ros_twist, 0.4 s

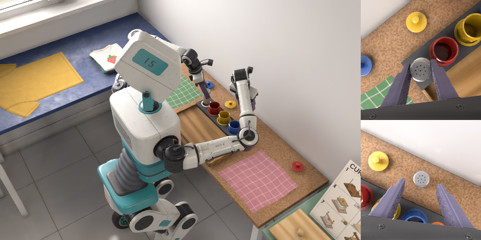R 576 -34 123, 32 11 -94, 34 -94 0, 64. L 473 168 99, 30 -16 -94, -46 -89 0, 39. Base. Camera -419 -1141 1512, 34 61 -71, 86 -51 -3

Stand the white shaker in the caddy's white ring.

right_twist: {linear: {x: 0.013, y: 0.004, z: -0.039}, angular: {x: 0.02, y: -0.01, z: -0.02}}
right_gripper: {position: 0.064}
left_twist: {linear: {x: 0.003, y: 0.000, z: -0.021}, angular: {x: 0.00, y: 0.00, z: 0.00}}
left_gripper: {position: 0.029}
cmd_vel: {linear: {x: 0.000, y: 0.000}, angular: {z: 0.000}}
